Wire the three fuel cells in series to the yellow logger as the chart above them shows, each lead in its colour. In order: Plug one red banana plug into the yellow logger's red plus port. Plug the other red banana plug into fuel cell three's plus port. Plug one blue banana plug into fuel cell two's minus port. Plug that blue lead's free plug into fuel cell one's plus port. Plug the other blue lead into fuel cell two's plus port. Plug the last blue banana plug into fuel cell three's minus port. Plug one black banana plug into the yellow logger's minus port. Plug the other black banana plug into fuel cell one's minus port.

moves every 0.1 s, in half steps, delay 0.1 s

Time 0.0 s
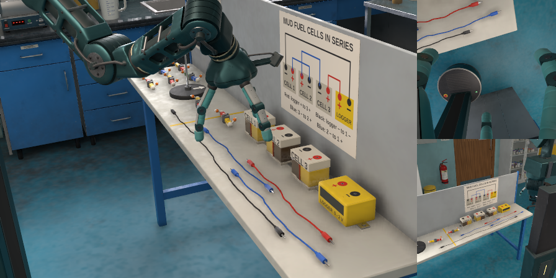C523 R505608517512599494456500410148t500416653i573542653m427542653e442576541

hold
B504500495
B514500482
B527499464
R506504498 B539498448
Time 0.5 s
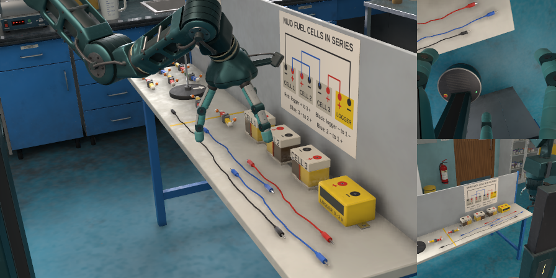C523 R506607513512599494453500412148t500416653i573542653m427542653e443576540

R509506496 B548497438
B552497434
B552497435
B546497440
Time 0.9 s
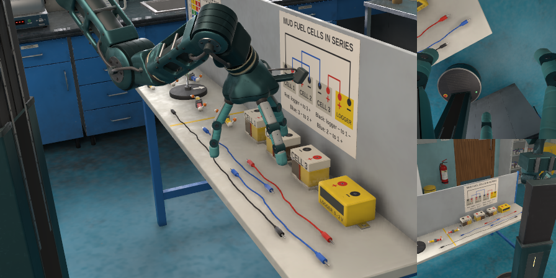C523 R514608490510599492437500422148t500416653i573542653m427542653e454576529

B538498451
B526499467
R495496503 B513500485
R497496507
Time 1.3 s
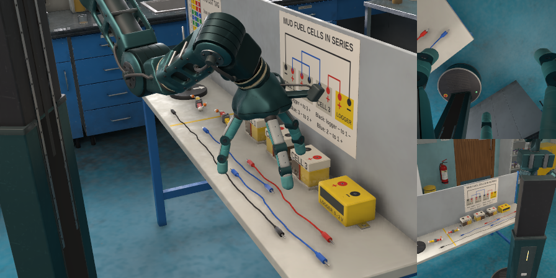C523 R516608473509599491428500431148t500416653i573542653m427542653e463575518

hold
hold
hold
hold
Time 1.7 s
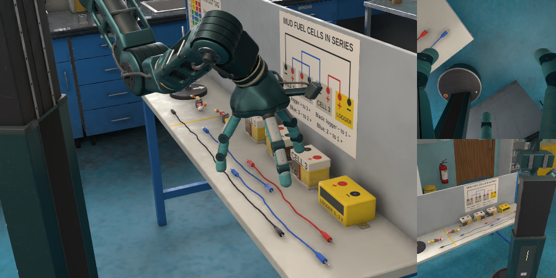C523 R515607474509599490428500431148t500416653i573542653m427542653e463576518

Rt500503500i498499500m502499500
Rt500505501i493496502m507496502
Rt500523507i484491505m516491505
Rt500523506i484491504m516491504
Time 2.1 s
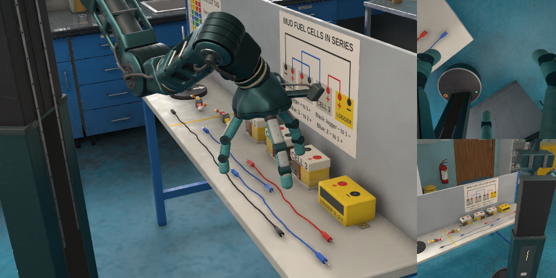C523 R515608474509599490428500431142t500420653i568540654m432540654e463576518

Rt500523504i484491503m516491503
Rt500528500i484491502m516491502
Rt500530497i484491501m516491501
Rt500529494i484491500m516491500
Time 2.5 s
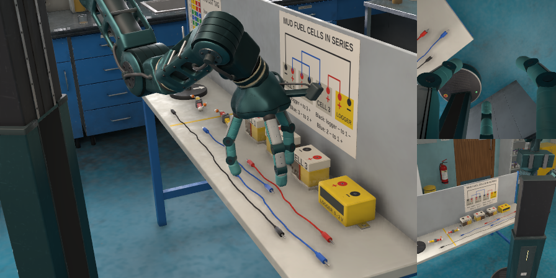C523 R515608474509599490428500431087t500455659i548528658m452528658e463576518

Rt500528491i484491499m516491499
Rt500527488i484491498m516491498
Rt500525486i485491497m515491497
Rt500523483i485491496m515491496
